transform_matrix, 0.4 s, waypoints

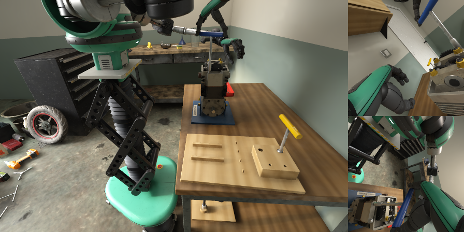R 410 24 1176, 24 33 -92, -81 59 0, 96, tips 21 -12 121, 23 117 119, 4 117 125, -15 130 111, -34 116 93. L 550 153 1044, 30 -51 -81, -37 72 -59, 42, tips 15 -18 124, 21 -75 125, 4 -76 125, -9 -41 57, -21 -41 52. Base. Camera 316 -740 1242, -10 85 -51, 100 8 -6
right matrix: -0.542 -0.807 0.235 0.410 -0.738 0.590 0.327 0.024 -0.402 0.003 -0.915 1.176; gripper: 0.096; thumb: 0.021 -0.012 0.121; index: 0.023 0.117 0.119; middle: 0.004 0.117 0.125; ring: -0.015 0.130 0.111; little: -0.034 0.116 0.093
left matrix: -0.880 -0.368 0.299 0.550 -0.473 0.718 -0.510 0.153 -0.027 -0.591 -0.806 1.044; gripper: 0.042; thumb: 0.015 -0.018 0.124; index: 0.021 -0.075 0.125; middle: 0.004 -0.076 0.125; ring: -0.009 -0.041 0.057; little: -0.021 -0.041 0.052
base: 0.000 0.000 0.000

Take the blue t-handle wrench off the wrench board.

right matrix: -0.542 -0.807 0.235 0.409 -0.738 0.590 0.327 0.024 -0.403 0.004 -0.915 1.172; thumb: 0.019 -0.001 0.123; middle: 0.004 0.102 0.128; ring: -0.015 0.130 0.110; little: -0.034 0.115 0.094
left little: -0.021 -0.040 0.052
